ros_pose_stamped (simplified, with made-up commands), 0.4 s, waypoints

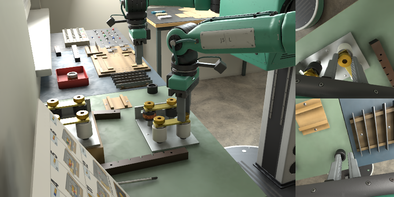R 496 -134 122, 0 1 -100, -19 -98 -1, 15. L 505 245 82, 0 0 -100, 73 69 0, 28. Base. Camera 879 964 504, -32 -85 -42, -93 37 -3
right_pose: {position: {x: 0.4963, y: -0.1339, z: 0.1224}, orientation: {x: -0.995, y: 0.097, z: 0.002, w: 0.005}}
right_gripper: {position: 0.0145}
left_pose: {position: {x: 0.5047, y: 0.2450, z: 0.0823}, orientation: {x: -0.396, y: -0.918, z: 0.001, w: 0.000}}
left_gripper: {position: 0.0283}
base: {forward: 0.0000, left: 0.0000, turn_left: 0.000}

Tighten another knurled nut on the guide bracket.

right_pose: {position: {x: 0.4967, y: -0.1348, z: 0.1226}, orientation: {x: -0.995, y: 0.096, z: -0.002, w: 0.001}}
left_pose: {position: {x: 0.5047, y: 0.2450, z: 0.0820}, orientation: {x: -0.139, y: -0.990, z: 0.000, w: -0.003}}
left_gripper: {position: 0.0433}
base: {forward: 0.0000, left: -0.0002, turn_left: 0.000}
